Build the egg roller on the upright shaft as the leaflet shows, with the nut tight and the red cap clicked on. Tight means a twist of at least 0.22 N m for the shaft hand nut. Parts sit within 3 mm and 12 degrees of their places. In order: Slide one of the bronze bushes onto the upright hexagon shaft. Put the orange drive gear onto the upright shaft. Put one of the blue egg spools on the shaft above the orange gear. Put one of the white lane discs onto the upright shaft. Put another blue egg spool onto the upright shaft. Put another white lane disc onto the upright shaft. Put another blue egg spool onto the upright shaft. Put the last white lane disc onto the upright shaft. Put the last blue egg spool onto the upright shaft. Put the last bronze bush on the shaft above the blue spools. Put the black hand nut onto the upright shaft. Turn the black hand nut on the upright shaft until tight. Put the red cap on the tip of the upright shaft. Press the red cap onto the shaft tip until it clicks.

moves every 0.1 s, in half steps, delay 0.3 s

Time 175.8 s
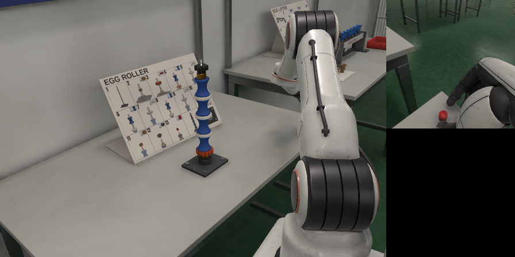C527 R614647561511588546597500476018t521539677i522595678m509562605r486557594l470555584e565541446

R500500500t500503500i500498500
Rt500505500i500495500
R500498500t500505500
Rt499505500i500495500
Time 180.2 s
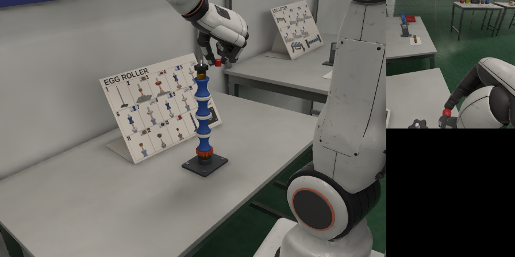C527 R515562484490587548598499522003t522550676i522583678m509564589r486561579l469559572e561501367

R494494498
Rt502512497i502489496
Rt501507498i501493498
Rt501506499i501494499r499500500
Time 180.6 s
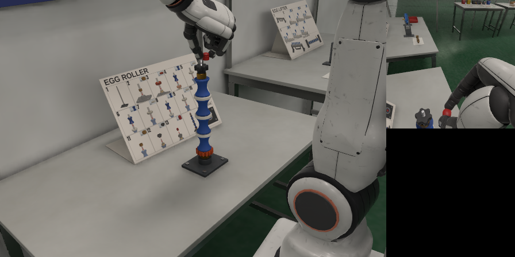C527 R508557480489587547597500523003t522550676i522583678m509564589r486561579l469559572e560501369

Rl500500501
R500498502m500499501r500500501
hold
hold
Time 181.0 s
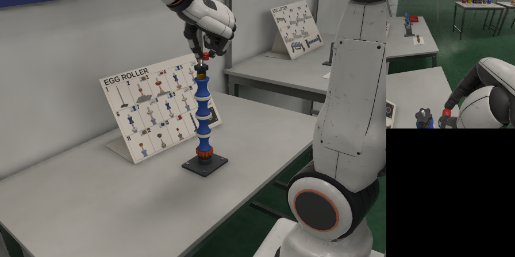C527 R508557480489587547597500523004t522549676i522584678m509564589r486561579l469559572e561501368

hold
R494500530
R486500557
R486506559
R491506543t501508498i501492497l501500500
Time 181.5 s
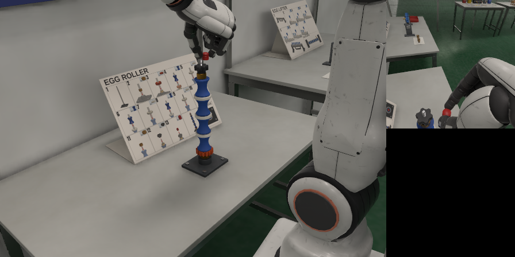C527 R508557481488587547597500523003t522549677i523584678m509563590r486561580l468559573e560501369

R494506526t501509498i501490497m500501500
R497510512t501511497i501489496r500500499
R500510504t501509497i501491497m500501499
R500512500t501506498i501494498
